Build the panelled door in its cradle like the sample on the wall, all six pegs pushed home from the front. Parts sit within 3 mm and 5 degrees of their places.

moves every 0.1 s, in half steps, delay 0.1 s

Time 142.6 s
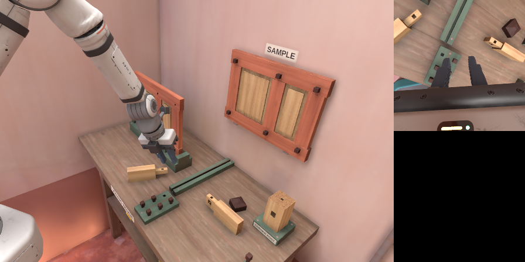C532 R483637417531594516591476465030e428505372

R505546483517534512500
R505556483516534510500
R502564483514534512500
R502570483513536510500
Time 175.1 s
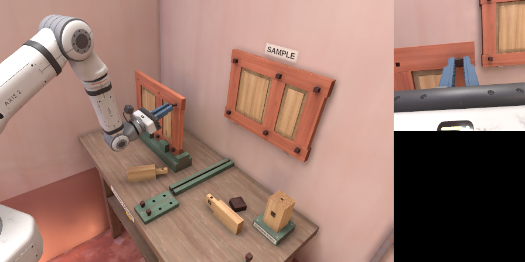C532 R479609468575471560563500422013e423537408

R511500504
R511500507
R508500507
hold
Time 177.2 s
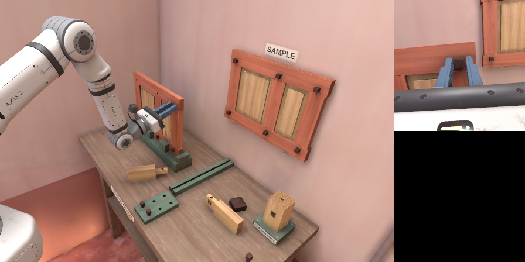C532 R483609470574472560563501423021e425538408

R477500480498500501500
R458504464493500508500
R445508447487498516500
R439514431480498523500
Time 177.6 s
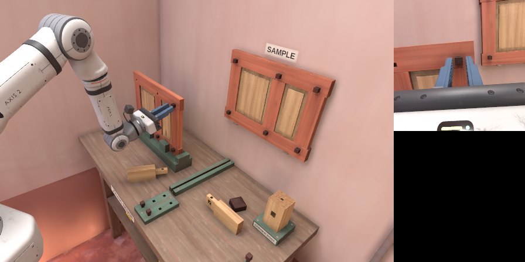C532 R480609468575473560563501422021e422535407

R444518424477500529509
R453520425474500531500
R461522426474500531500
R474526429474500531500
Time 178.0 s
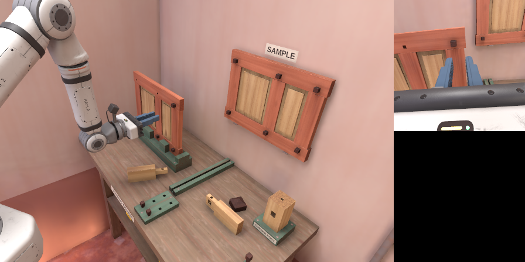C532 R467613452577498564564500423024e416522401

R480528434475502533500
R487530439473502534500
R490532439473500534500
R495536440472500532500
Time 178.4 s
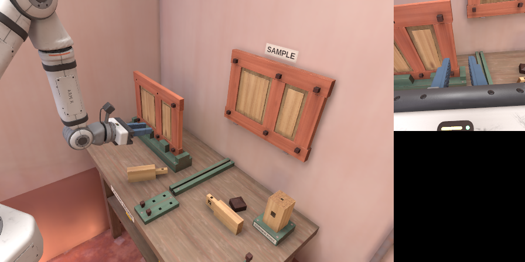C532 R462617440575523562563501423030e413511391

R498540443474502531500
R500544446474502531500
R500548446473500534500
R502552445473500534500
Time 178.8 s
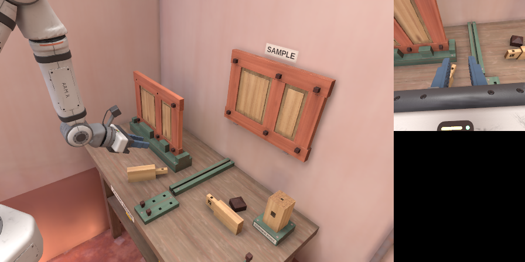C532 R461626426566553553563500422030e414504381

R502556445473500534500
R500564446473500534500
R500572449475500533500
R499584454474500531500
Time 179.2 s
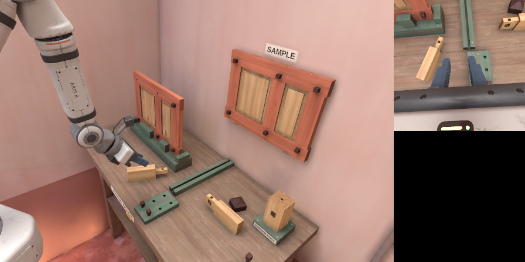C532 R461638415550576541563501422030e420503376

R499592460474500531500
R498594466475502530500
R496588470479502525500
R497568480487500516500
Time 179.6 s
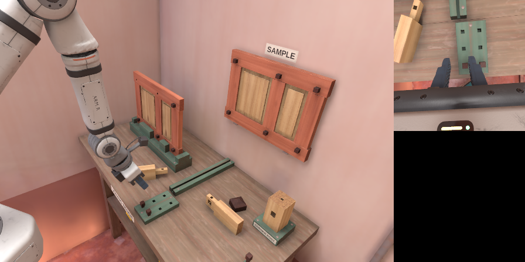C532 R461656407532591526562501422030e431511379

R497544490493500508500
R499520496
R499506498
hold
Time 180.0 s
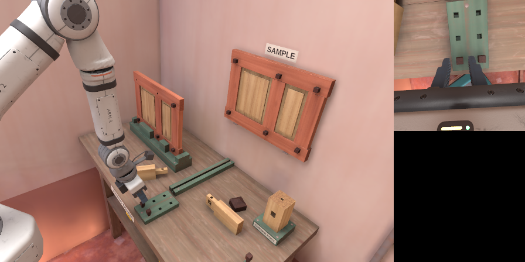C532 R461666404525595520562500422030e437519383

hold
R500506500
R499514498
R499526498
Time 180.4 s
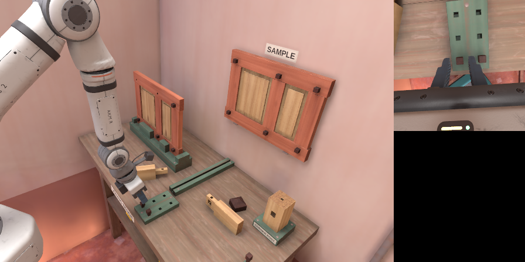C532 R460667404525595520562500422030e437519383

R500532500
R500528500
R499520498
hold
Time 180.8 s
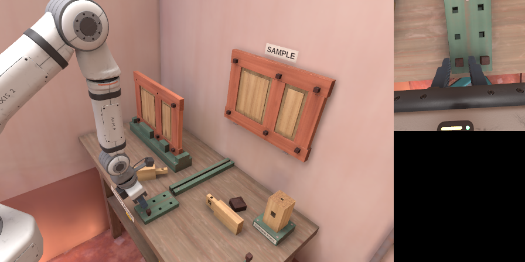C532 R460672404525595520562500421030e440524386

R500504500
hold
R500500500498500501470
hold
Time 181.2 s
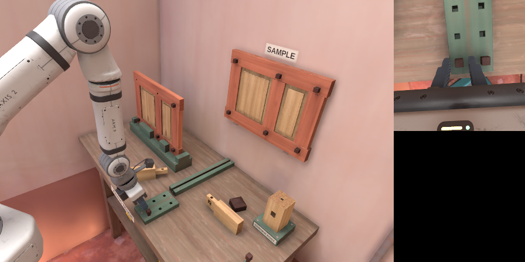C532 R460674404525595520562500421030e441526387

hold
hold
hold
hold
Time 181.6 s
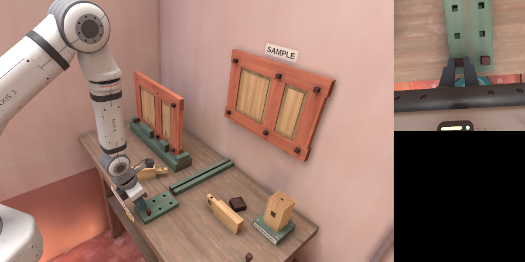C532 R460674404524595519562500421013e441526387

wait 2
R500488500
R500474503502498499500
R497450510505498493500
R493430521508500488500
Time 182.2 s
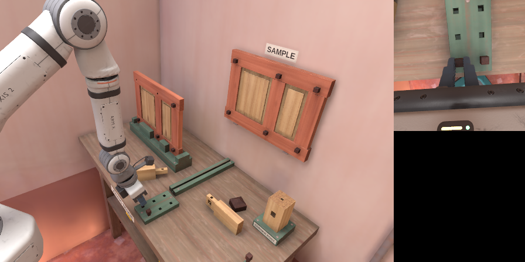C532 R460670404525595520563500422013e440523386

R487410536516500482500
R483402547521498475500
R480404552526498472500
R477410554525498470500
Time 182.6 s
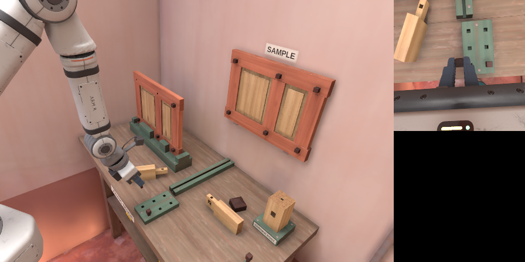C532 R458652412538587531563500422013e428511382

R476418560525498470500
R474426564525500470500
R472436568526500469500
R471444569526500469500
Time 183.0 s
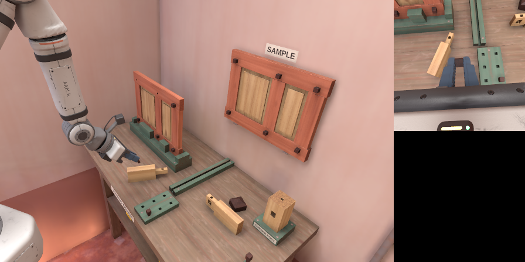C532 R453636424554571545563501423013e414504382

R471450572526500469500
R472454574525498470500
R473458575525498470500
R476458576525500470500
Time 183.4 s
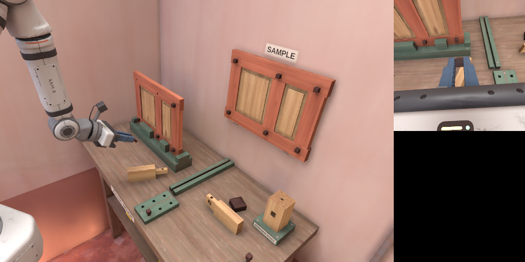C532 R447626439567548556564501423013e404506389

R480462577526500469500
R483466578525500467500
R488470578523500468500
R494470579525500470500
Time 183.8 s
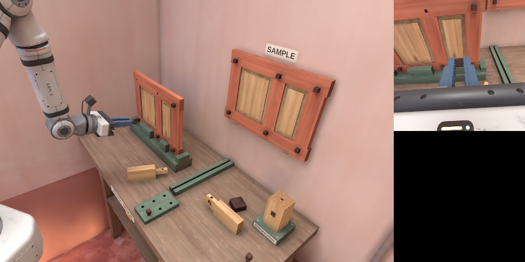C532 R443618454575522562564500423013e397513399

R502472583525500470500
R512474585526500469500
R523478589526502469500
R533478589525502470500
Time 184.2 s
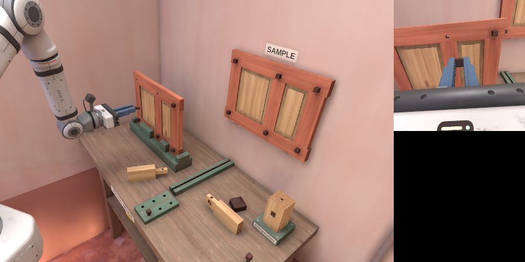C532 R444613472577494563564500423013e395525409

R540482578522502473500
R542484566518500478500
R536490545513500484500
R525492528507500492500
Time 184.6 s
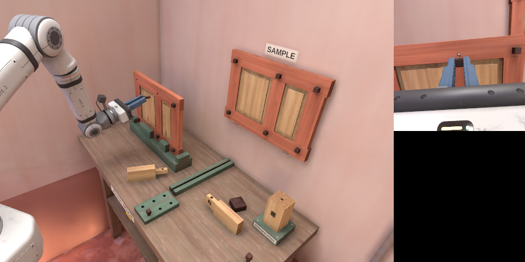C532 R452609487575472560562500422013e400539417

R512496511
hold
hold
R509500505500500497500
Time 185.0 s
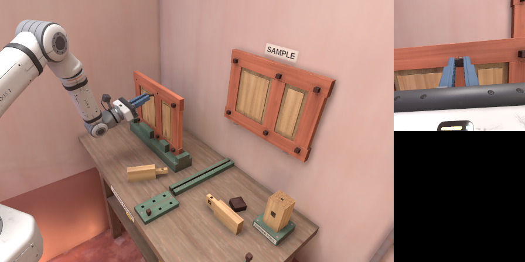C532 R454609490575469559562500422013e402542418

R519502511502498496500
R520502512
R515500509
R512498508498500504500
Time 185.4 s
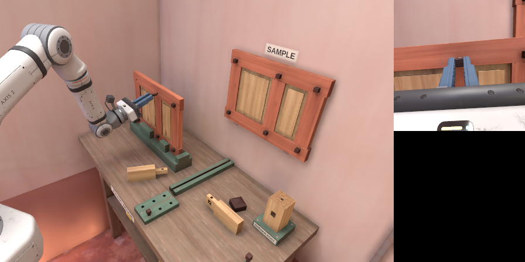C532 R457609492573467560563500422013e404544418

R513496510497500505500
R512498511
R506500508498500501500
R504500502
